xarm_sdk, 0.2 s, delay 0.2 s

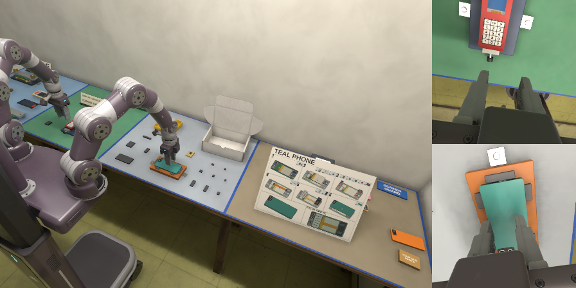R 432 -306 66, 0 0 -100, -100 -1 0, 30. L 397 314 135, 0 0 -100, 0 -100 0, 40. Base. Camera -344 -814 1008, 70 25 -67, 40 -91 8
right.set_servo_cartesian([432.2, -306.3, 66.0, -179.9, -0.1, -89.2])
right.set_gripper_position(274)
left.set_servo_cartesian([397.1, 314.2, 135.4, 179.8, 0.2, 0.2])
left.set_gripper_position(358)
base.move(0.0, 0.0, 0.0)

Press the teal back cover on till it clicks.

right.set_servo_cartesian([466.2, -388.3, 111.7, -179.9, -0.1, -89.2])
right.set_gripper_position(693)
left.set_servo_cartesian([397.8, 313.5, 135.0, 179.9, 0.3, 0.2])
base.move(-0.1, 0.1, 0.0)
